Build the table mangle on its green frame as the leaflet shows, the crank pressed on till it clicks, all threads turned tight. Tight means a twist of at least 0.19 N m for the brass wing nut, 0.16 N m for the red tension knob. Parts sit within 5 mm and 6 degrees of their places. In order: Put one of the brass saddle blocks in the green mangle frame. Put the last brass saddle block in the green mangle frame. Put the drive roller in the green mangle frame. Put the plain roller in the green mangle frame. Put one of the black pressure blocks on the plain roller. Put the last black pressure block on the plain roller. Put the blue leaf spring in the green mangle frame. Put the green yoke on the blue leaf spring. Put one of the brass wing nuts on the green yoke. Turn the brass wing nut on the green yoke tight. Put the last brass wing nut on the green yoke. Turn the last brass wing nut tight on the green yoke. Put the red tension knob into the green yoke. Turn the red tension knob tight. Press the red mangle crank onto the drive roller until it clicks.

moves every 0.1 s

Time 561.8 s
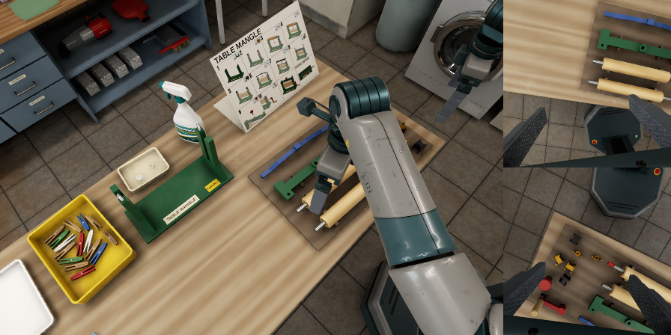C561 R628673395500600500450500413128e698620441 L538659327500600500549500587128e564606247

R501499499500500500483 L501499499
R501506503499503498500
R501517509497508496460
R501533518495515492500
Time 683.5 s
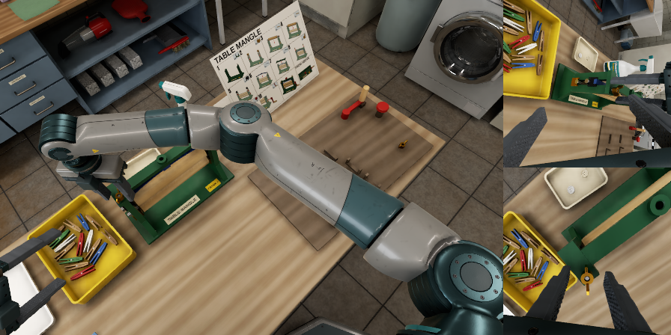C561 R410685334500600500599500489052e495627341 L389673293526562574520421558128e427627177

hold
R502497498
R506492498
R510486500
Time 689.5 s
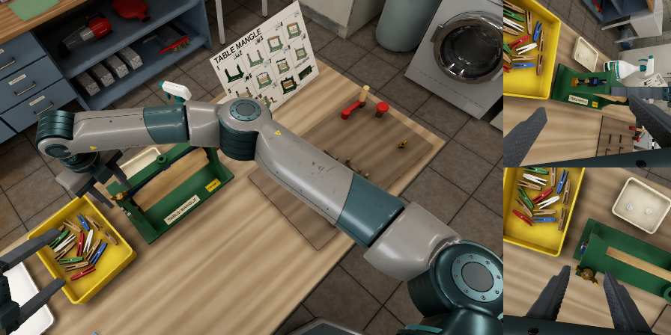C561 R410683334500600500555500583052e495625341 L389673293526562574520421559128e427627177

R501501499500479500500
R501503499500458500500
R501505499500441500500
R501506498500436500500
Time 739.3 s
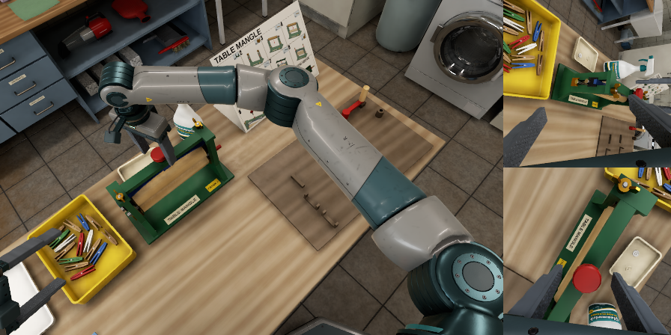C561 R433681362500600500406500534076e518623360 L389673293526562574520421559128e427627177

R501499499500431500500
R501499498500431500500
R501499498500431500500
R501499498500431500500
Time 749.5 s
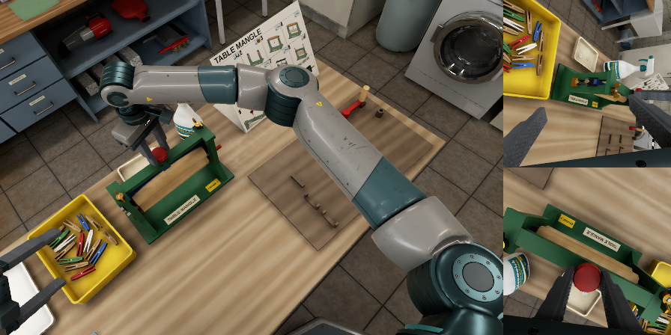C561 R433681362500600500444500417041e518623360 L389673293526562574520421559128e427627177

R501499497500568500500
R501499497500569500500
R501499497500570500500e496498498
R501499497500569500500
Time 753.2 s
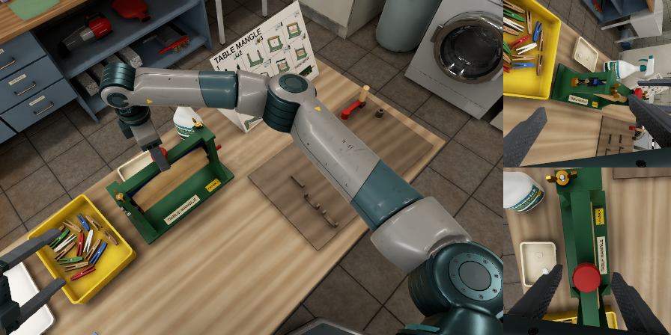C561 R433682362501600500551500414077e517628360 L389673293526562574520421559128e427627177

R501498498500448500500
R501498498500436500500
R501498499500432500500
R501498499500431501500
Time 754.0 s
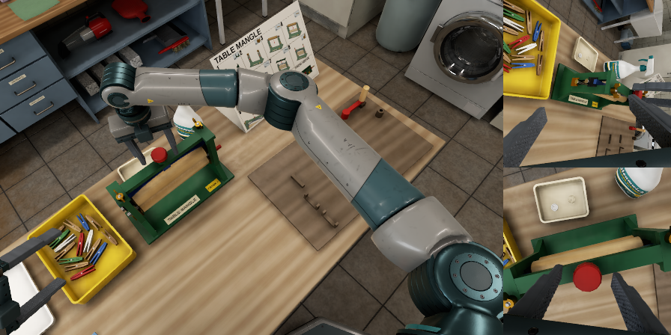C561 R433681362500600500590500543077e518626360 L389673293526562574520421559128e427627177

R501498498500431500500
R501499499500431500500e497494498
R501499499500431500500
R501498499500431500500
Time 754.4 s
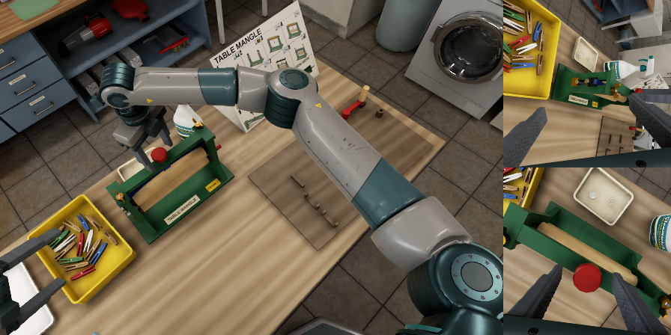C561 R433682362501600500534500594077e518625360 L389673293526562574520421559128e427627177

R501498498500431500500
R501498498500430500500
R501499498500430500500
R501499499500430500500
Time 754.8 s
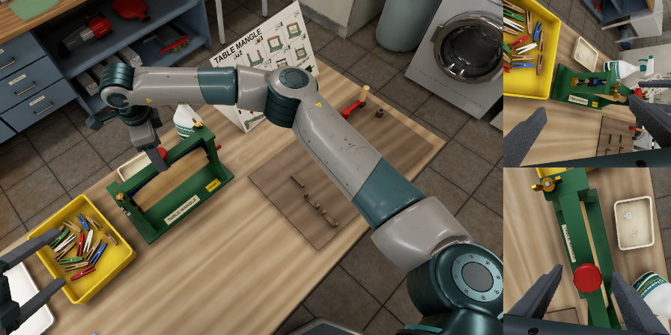C561 R433681362501600500458500591077e518624360 L389673293526562574520421559128e427627177

R501499499500431500500
R501498499500431500500
R501498498500431500500
R501498498500431500500
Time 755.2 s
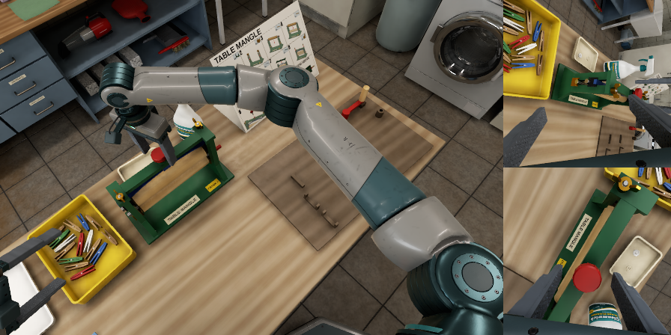C561 R433681362500600500406500535077e518623360 L389673293526562574520421559128e427627177

R501499498500431500500
R501499498500431500500
R501499498500430500500
R501498499500430500500
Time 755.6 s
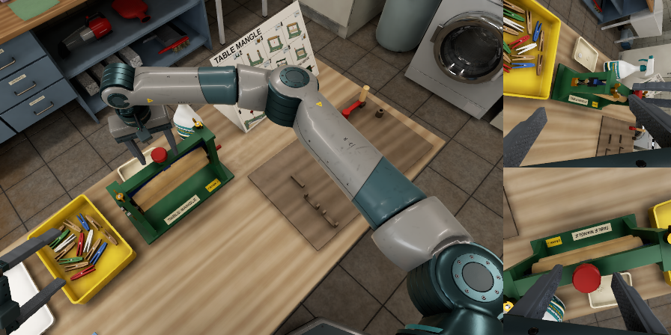C561 R433682362500600500409500459077e518623360 L389673293526562574520421559128e427627177

R501498499500430500500
R501498499500431500500
R501499498500442500500
R501499498500463500500
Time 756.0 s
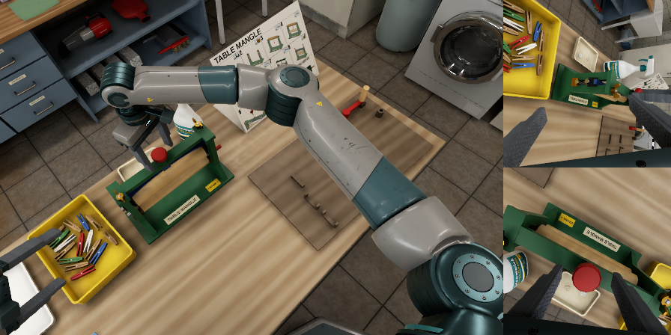C561 R433681362500600500459500409077e518623360 L389673293526562574520421559128e427627177

hold
hold
R501498498500499500460
R501498498500500500460
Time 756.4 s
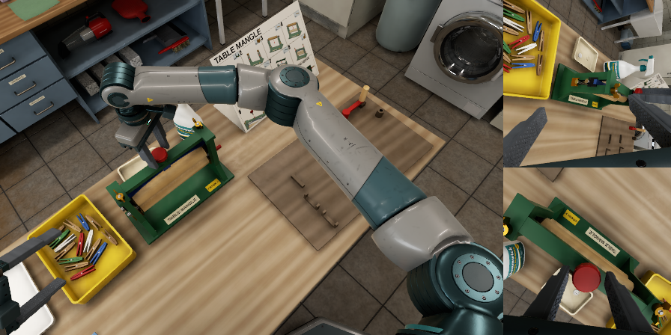C561 R433682362500600500468500405042e518623360 L389673293526562574520421559128e427627177

R501498498500500500460
R501498498500500500490
R501498498500500500490
R501498498500500500490
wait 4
R501498498500522500500
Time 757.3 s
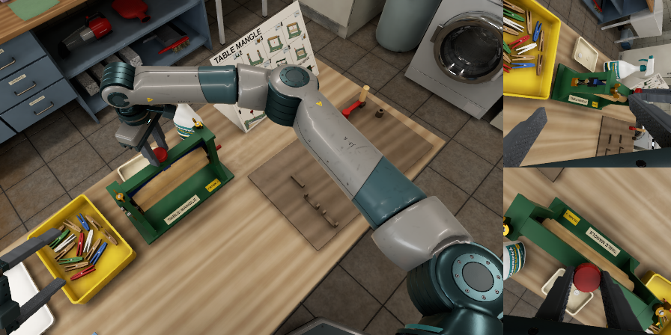C561 R433682362500600500467500406040e518623360 L389673293526562574520421559128e427627177

R501498498500543500500
R501498498500561500500
R501498498500567500500
R501498498500569500500
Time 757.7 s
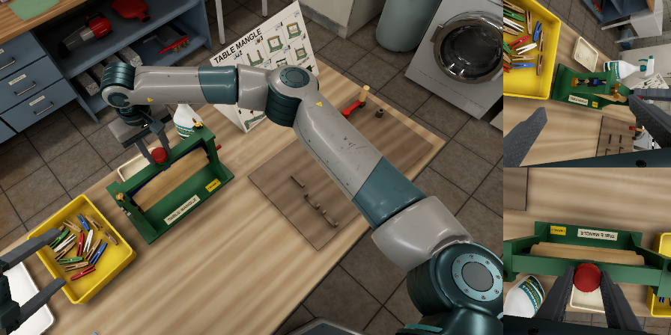C561 R433682362500600500417500444040e518623360 L389673293526562574520421559128e427627177

R501498497500569500500
R501498497500569500500e494498497
R501498497500569500500
R501498498500570500500
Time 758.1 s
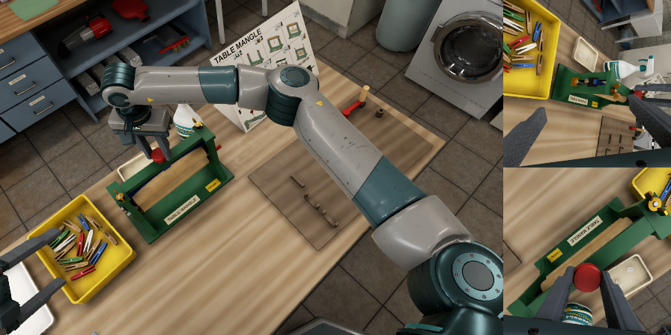C561 R433682362500600500402500518040e518623360 L389673293526562574520421559128e427627177

R501498498500570500500
R501498498500570500500
R501498498500569500500
R501498498500569500500
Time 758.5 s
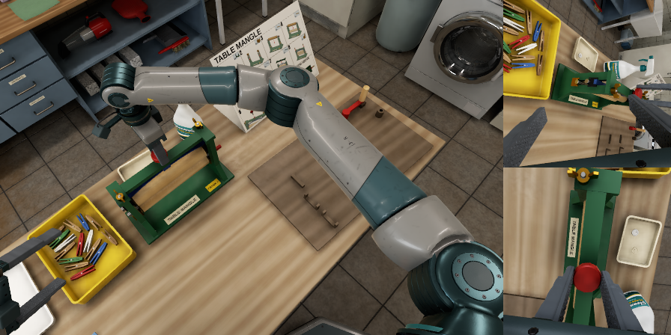C561 R433682362500600500443500582040e518624360 L389673293526562574520421559128e427627177

R501498498500569500500
R501498497500570500500
R501498497500570500500
R501498497500569500500
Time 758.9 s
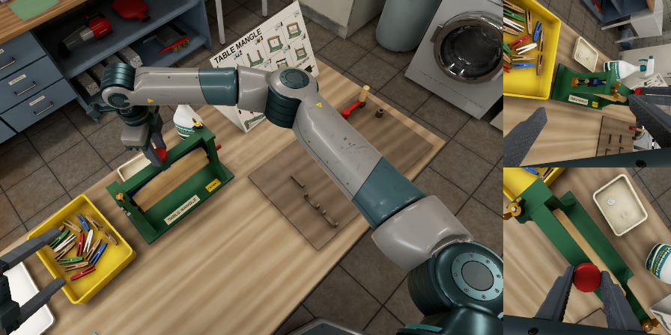C561 R433682362500600500518500598040e518625360 L389673293526562574520421559128e427627177

R501498498500569500500
R501498498500569500500
R501498498500570500500
R501498498500570500500
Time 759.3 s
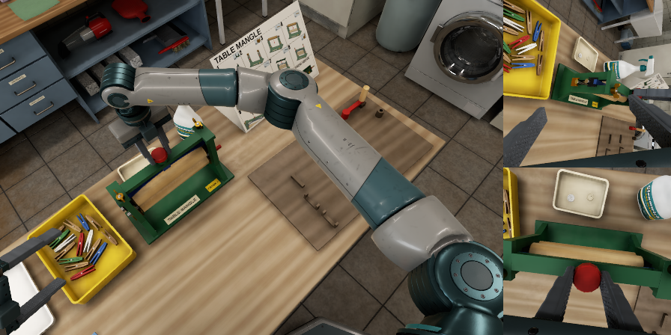C561 R433682362500600500582500557040e518625360 L389673293526562574520421559128e427627177

R501498498500569500500
R501498498500569500500
R501498498500568500500
R501498498500563500500
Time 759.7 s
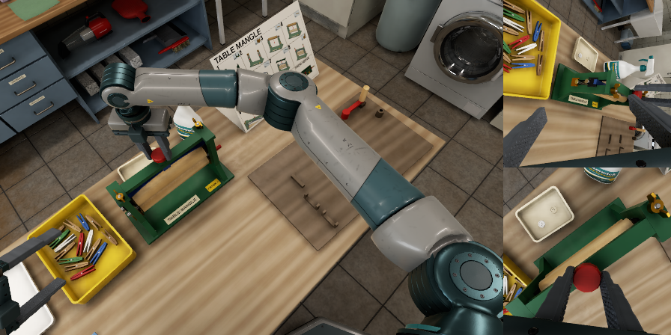C561 R433682362500600500599500485041e518626360 L389673293526562574520421559128e427627177

R501498498500557500500
R501498498500552500500
R501499498500551500500e494499497
R501499498500550500500
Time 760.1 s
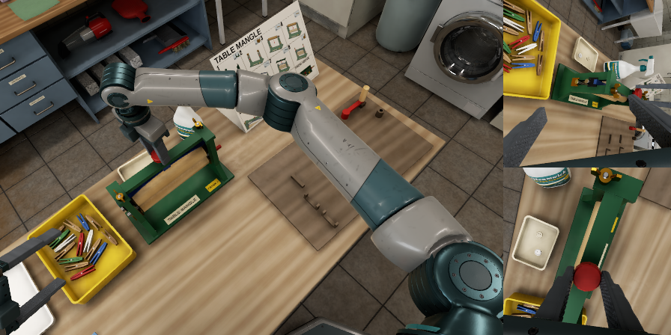C561 R432682362500600500575500434041e517627360 L389673293526562574520421559128e427627177

R502499499500547500500
R502499499500535500500
hold
hold
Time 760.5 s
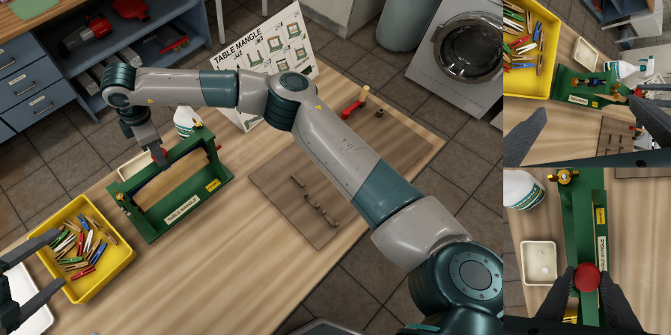C561 R433682362500600500549500413040e518627360 L389673293526562574520421559128e427627177

hold
hold
hold
R502499498500503500518
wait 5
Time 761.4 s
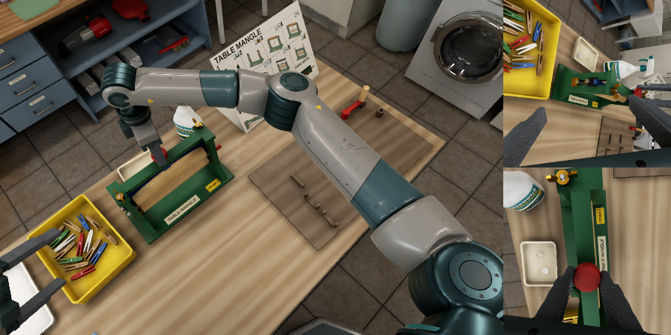C561 R433682362500600500547500412052e518627360 L389673293526562574520421559128e427627177

R501498498
hold
R501492499500500500500
R504481500500498500500
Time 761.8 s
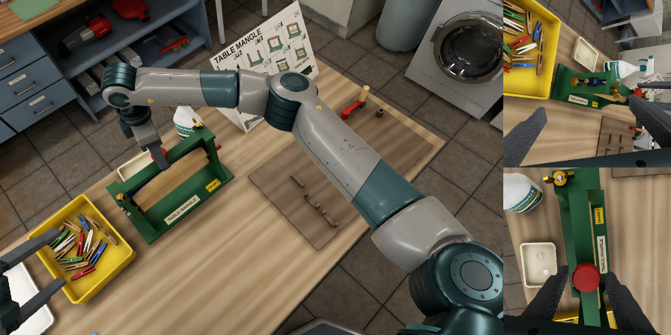C561 R433681362500600500546500411058e518627360 L389673293526562574520421559128e427627177

R513474505499492501500
R528476512498483503500
R542485519496474505497
R552493524495468506500
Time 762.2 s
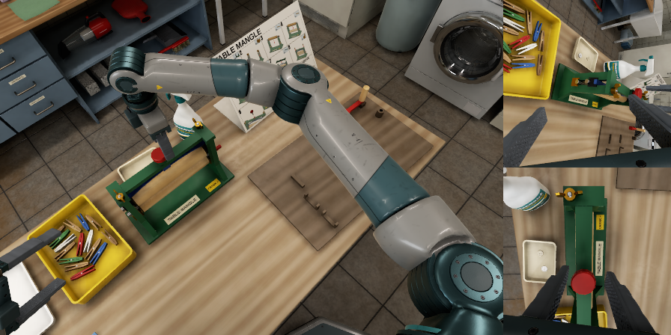C561 R439675365497600498559500419055e525624364 L388673293526562574520421558128e427627177

R556497526493465505500
R558498526493464505500
R557498525493464504500
R558500524492464504500
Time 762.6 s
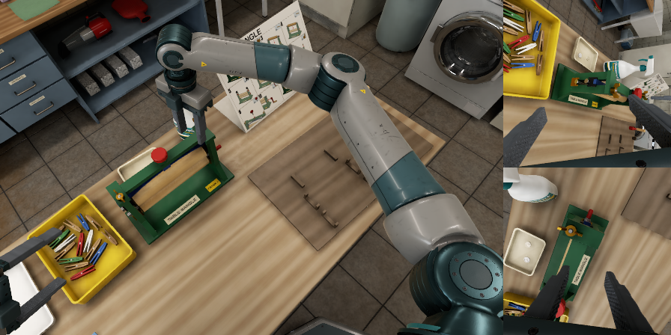C561 R458674374494599489586500448055e545626371 L389673293526562574520421559128e427627177

R558502524492464503497
R558505524492464502500
R557509524492464501500
R556512524491464500500
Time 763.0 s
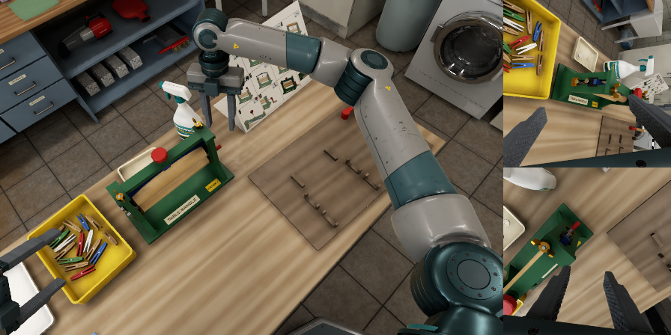C561 R476676382497598478599500486052e559627374 L389673293526562574520421558128e427627177

R556517524491464499500
R556520523491464499500
R555524523492463498500
R555527523493463497497
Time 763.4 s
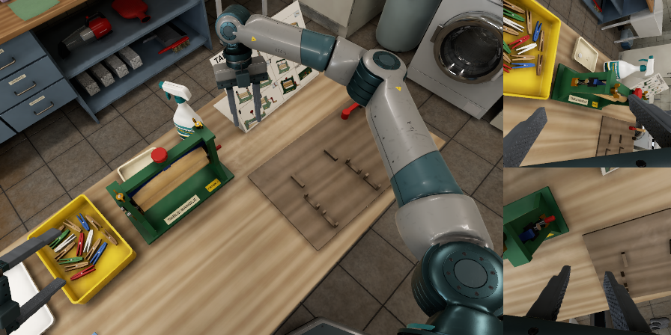C561 R494682390509595469596500527052e566628375 L389673293526562574520421559128e427627177

R555530523493463496500
R555531524493464495500
R555531525494464495500
R555530526494464494500
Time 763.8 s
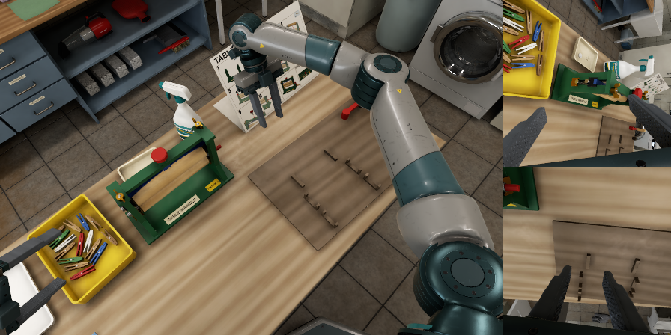C561 R512693398526591469578499563049e568631375 L389673293526562574520421559128e427627177

R555530526495463494500
R555530526495463493500
R554530527496463492500
R554531528497464492500
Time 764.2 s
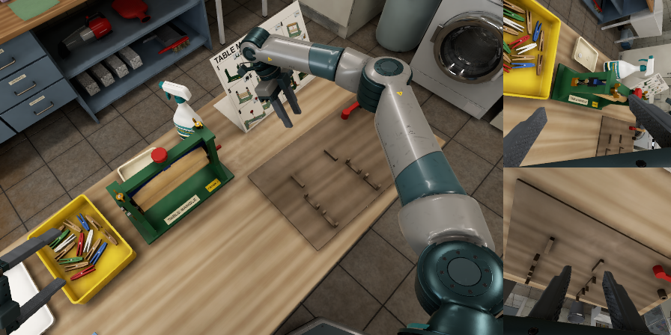C561 R530703407544587478546500589049e571633375 L389673293526562574520421559128e427627177

R553530529498464492500
R553530530499464492500
R553530530500463492500
R552530530501464492500
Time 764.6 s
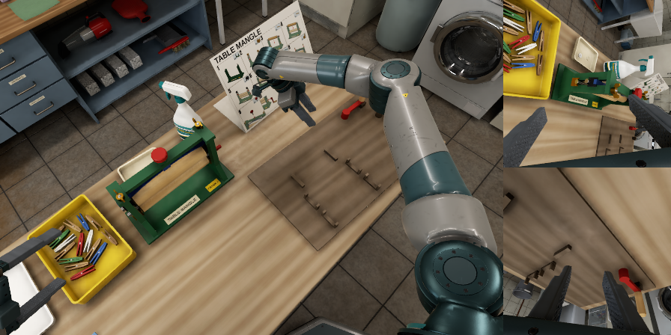C561 R547714417557582496507500600049e578635374 L389673293526562574520421559128e427627177

R551530530501464492500
R550530531502464492500
R549529531503464492500
R547529530504464492500
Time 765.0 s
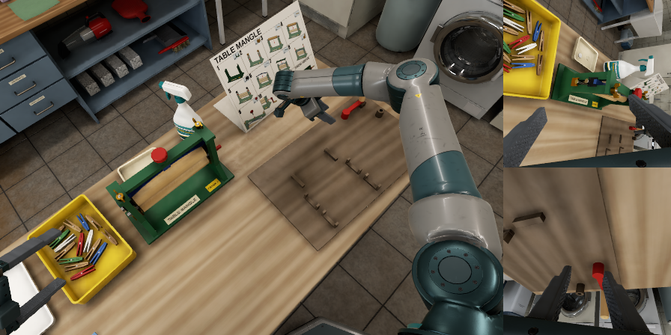C561 R563724427561576522467499594049e588634373 L389673293526562574520421558128e427627177

R541525526503468493500
R533520521503474495500
R522513514502483497500
R511507506501491499500
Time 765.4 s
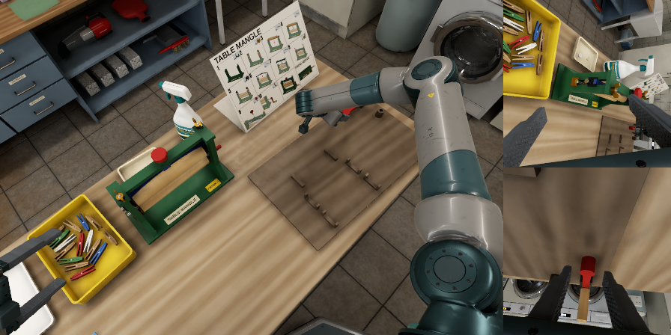C561 R575732435556571543439500579049e597632372 L389673293526562574520421559128e427627177

R505502502
hold
hold
hold
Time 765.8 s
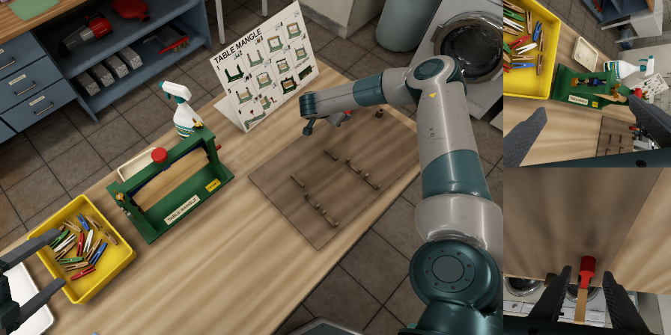C561 R576733436555571545436500577049e598631372 L389673293526562574520421559128e427627178

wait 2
R500498499
R500499500
hold
R500499499
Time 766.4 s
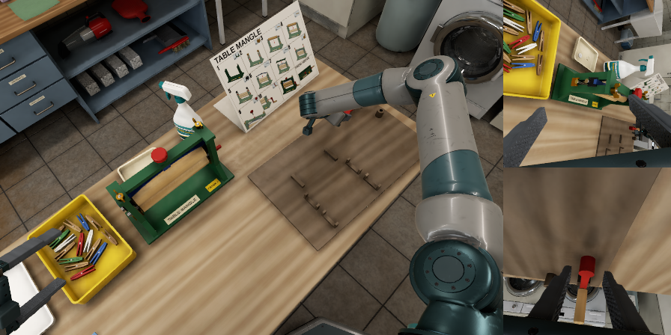C561 R576733436555571545437500577049e597632372 L389673293526562574520421559128e427627177

hold
hold
R504504502
R508509505
R512514508
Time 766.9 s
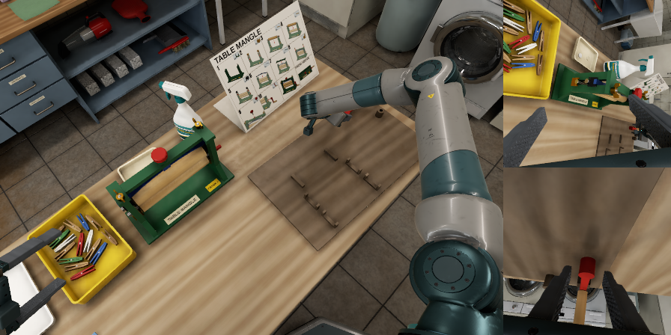C561 R577735437555571545437500577049e597632372 L389673293526562574520421559128e427627177

R513516509
R513514509
R510511506
R506505503
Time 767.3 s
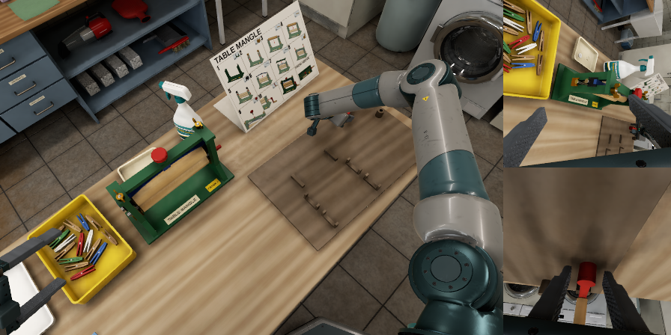C561 R581740440555571545437500577049e596634372 L389673293526562574520421559128e427627177

R503501501
hold
R501499499
hold
R501499499500499500460
R501499499500499500460
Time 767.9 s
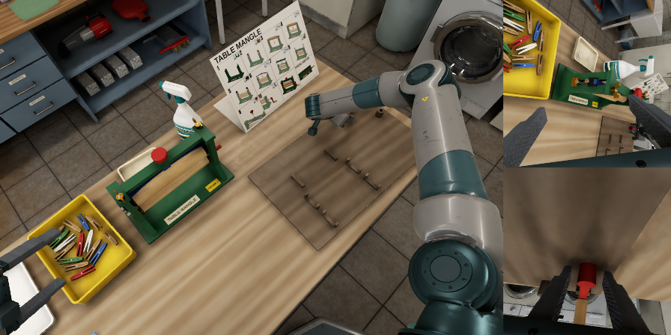C561 R581740440555571545436500577049e596635372 L389673293526562574520421559128e427627177

R501498499500500500460
hold
R500498498
R500499498500500500466
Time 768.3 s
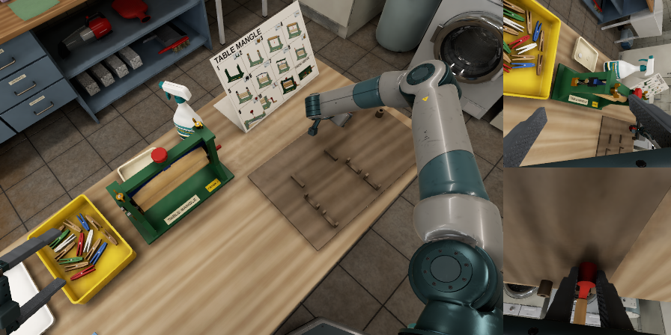C561 R582740440555571545436500577027e596634372 L389673293526562574520421559128e427627177

R500499498
hold
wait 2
R500491498
R498483497499500501500
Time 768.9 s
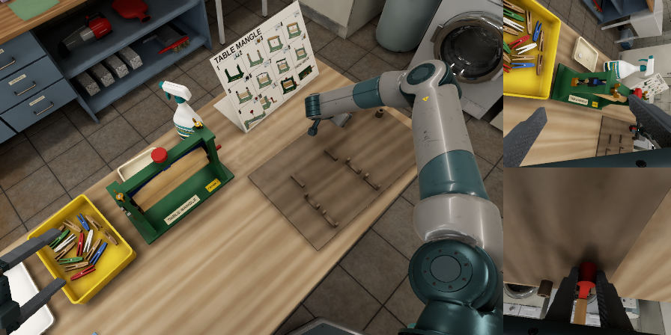C561 R581739440554571545436500577027e596634372 L389673293526562574520421559128e427627177

R484476493496500505500
R468474487491500511500
R448477479486499517500
R436480474482499521500
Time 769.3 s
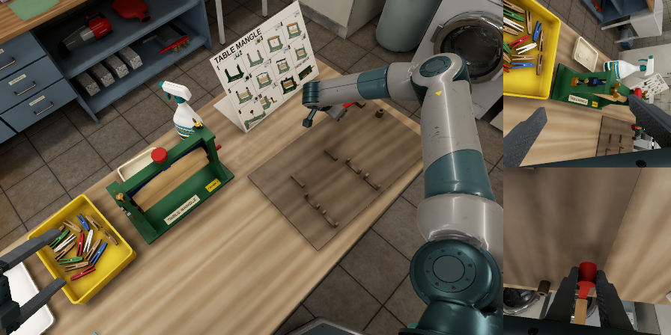C561 R570732436544582537436500577027e599630372 L389673293526562574520421558128e427627177

R429482471480499523500
R426483471479499524500
R426483470479499524500
R425482470479499525500
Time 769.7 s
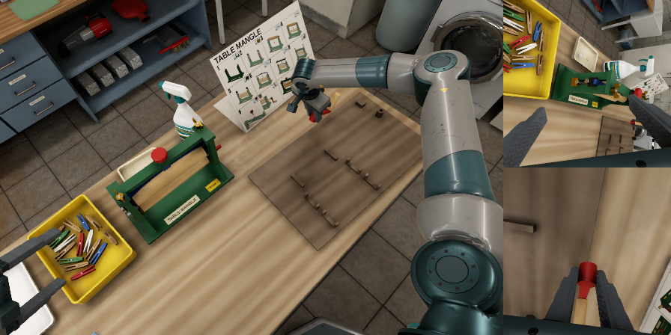C561 R547727427520597516435501576027e599628372 L389673293526562574520421559128e427627177

R425481469479499525500
R425480470479500525500
R425480469479500525500e475507505
R424481469479499525500e470509505
